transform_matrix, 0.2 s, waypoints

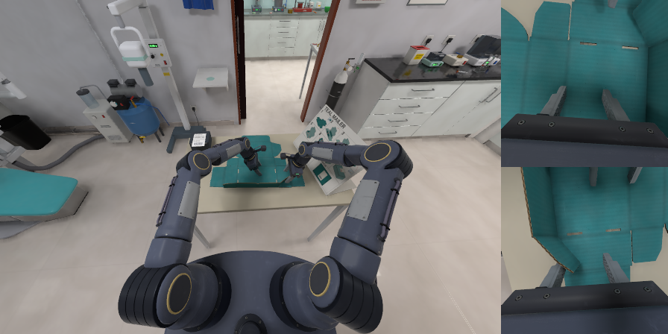R 578 -199 46, 6 27 -96, 100 0 6, 62. L 643 -54 18, 0 -44 -90, -100 0 0, 61. Base. Head 0 52. Camera 47 -1 791, 62 0 -78, 0 -100 0
right matrix: -0.013 0.998 0.063 0.578 0.964 -0.004 0.266 -0.199 0.265 0.065 -0.962 0.046; gripper: 0.062
left matrix: 0.000 -1.000 0.003 0.643 -0.900 -0.001 -0.435 -0.054 0.435 -0.003 -0.900 0.018; gripper: 0.061
base: 0.000 0.000 0.000
head: -0.001 0.900

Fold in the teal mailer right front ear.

right matrix: -0.015 0.998 0.068 0.595 0.951 -0.007 0.308 -0.176 0.308 0.069 -0.949 0.052
left matrix: -0.003 -1.000 0.000 0.638 -0.905 0.003 -0.426 -0.055 0.426 -0.001 -0.905 0.001; gripper: 0.062
head: 0.000 0.900
